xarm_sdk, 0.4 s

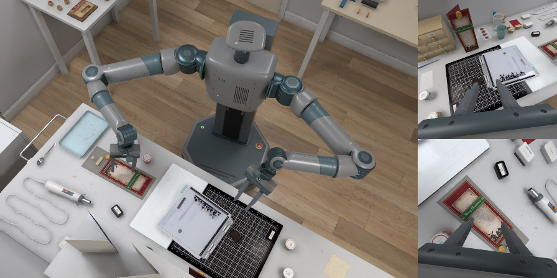R 578 -374 57, 25 -12 -96, 44 -87 22, 80. L 584 200 184, 56 -27 -79, -44 -90 0, 51. Base. Camera 1116 172 1676, -45 -12 -88, -34 94 4
right.set_servo_cartesian([577.7, -374.5, 56.8, 167.1, -9.5, 28.8])
right.set_gripper_position(533)
left.set_servo_cartesian([583.5, 200.2, 184.0, -179.8, -38.0, -25.9])
left.set_gripper_position(338)
base.move(0.0, 0.0, 0.0)

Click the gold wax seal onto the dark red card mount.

right.set_servo_cartesian([568.6, -402.4, 58.0, 164.7, -16.8, 5.0])
right.set_gripper_position(474)
left.set_servo_cartesian([583.8, 200.4, 184.1, -179.8, -38.0, -25.9])
